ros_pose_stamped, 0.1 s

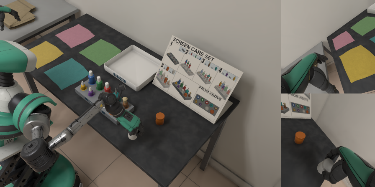R 323 -604 107, 0 0 -100, 20 -98 0, 35, tips 15 21 124, 24 71 126, 6 72 125, -10 42 57, -22 42 51. L 469 382 215, 0 0 -100, -100 0 0, 96, tips 15 12 123, 21 -106 124, 4 -106 125, -13 -107 122, -28 -104 102. Base. Camera -216 -1005 1124, 55 37 -75, 56 -83 1
right_pose: {position: {x: 0.3234, y: -0.6042, z: 0.1065}, orientation: {x: -0.995, y: -0.101, z: 0.001, w: 0.000}}
right_gripper: {position: 0.0355}
right_thumb: {thumb_x: 0.0149, thumb_y: 0.0209, thumb_z: 0.1240}
right_index: {index_x: 0.0239, index_y: 0.0712, index_z: 0.1257}
right_middle: {middle_x: 0.0062, middle_y: 0.0716, middle_z: 0.1250}
right_ring: {ring_x: -0.0101, ring_y: 0.0415, ring_z: 0.0566}
right_little: {little_x: -0.0218, little_y: 0.0415, little_z: 0.0515}
left_pose: {position: {x: 0.4688, y: 0.3817, z: 0.2148}, orientation: {x: -0.707, y: 0.707, z: -0.001, w: 0.001}}
left_gripper: {position: 0.0960}
left_thumb: {thumb_x: 0.0151, thumb_y: 0.0120, thumb_z: 0.1231}
left_index: {index_x: 0.0211, index_y: -0.1057, index_z: 0.1242}
left_middle: {middle_x: 0.0040, middle_y: -0.1062, middle_z: 0.1253}
left_ring: {ring_x: -0.0125, ring_y: -0.1069, ring_z: 0.1216}
left_little: {little_x: -0.0281, little_y: -0.1044, little_z: 0.1022}
base: {forward: 0.0000, left: 0.0000, turn_left: 0.000}

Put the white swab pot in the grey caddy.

right_pose: {position: {x: 0.3295, y: -0.5845, z: 0.1232}, orientation: {x: -0.996, y: -0.092, z: 0.001, w: 0.000}}
right_gripper: {position: 0.0206}
right_thumb: {thumb_x: 0.0160, thumb_y: 0.0352, thumb_z: 0.1212}
right_index: {index_x: 0.0229, index_y: 0.0636, index_z: 0.1243}
right_middle: {middle_x: 0.0061, middle_y: 0.0648, middle_z: 0.1231}
right_ring: {ring_x: -0.0101, ring_y: 0.0435, ring_z: 0.0556}
right_little: {little_x: -0.0215, little_y: 0.0417, little_z: 0.0512}
left_pose: {position: {x: 0.4689, y: 0.3820, z: 0.2147}, orientation: {x: -0.707, y: 0.707, z: -0.001, w: 0.001}}
